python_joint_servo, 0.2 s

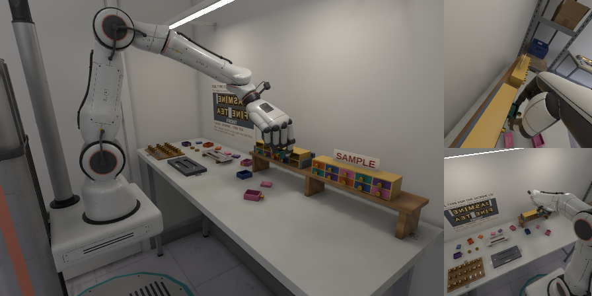R joints 9 7 109 -62 64 94, 600 -206 141, 24 0 -97, -3 -100 -1, 20, tips 21 38 177, 21 95 178, 9 64 89, -14 61 80, -31 60 72. Torso joints 339. Base. Camera -42 -792 405, 53 80 -28, 82 -57 -4
arm.servo_j([0.154, 0.118, 1.907, -1.075, 1.118, 1.633])
arm.gripper.move(0.020)
arm.move_thumb(0.021, 0.038, 0.177)
arm.move_index(0.021, 0.095, 0.178)
arm.move_middle(0.009, 0.064, 0.089)
arm.move_ring(-0.014, 0.061, 0.080)
arm.move_little(-0.031, 0.060, 0.072)
torso.move(0.339)
base.move(0.000, 0.000, 0.000)

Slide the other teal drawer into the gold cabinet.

arm.servo_j([0.153, 0.119, 1.906, -1.075, 1.118, 1.634])
arm.gripper.move(0.021)
arm.move_thumb(0.021, 0.036, 0.177)
arm.move_index(0.021, 0.096, 0.178)
arm.move_ring(-0.014, 0.061, 0.079)
